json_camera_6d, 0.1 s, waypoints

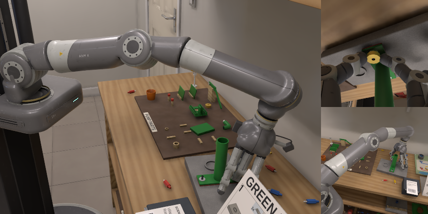R 222 186 982, -28 81 51, -30 43 -85, 23, tips 0 -27 174, 30 108 169, 0 20 176, -30 106 171. Camera 675, 0 -89 -46
{"arm": {"position": [0.222, 0.186, 0.982], "rotation": [0.912, 0.392, -0.123, -0.301, 0.433, -0.849], "gripper": 0.023, "thumb": [0.000, -0.027, 0.174], "index": [0.030, 0.108, 0.169], "middle": [0.000, 0.020, 0.176], "ring": [-0.030, 0.106, 0.171]}}

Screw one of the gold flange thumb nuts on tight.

{"arm": {"position": [0.222, 0.186, 0.982], "rotation": [0.948, 0.317, 0.024, -0.131, 0.458, -0.879], "gripper": 0.022, "thumb": [0.000, -0.025, 0.174], "index": [0.030, 0.108, 0.169], "middle": [0.000, 0.019, 0.176], "ring": [-0.030, 0.108, 0.170]}}
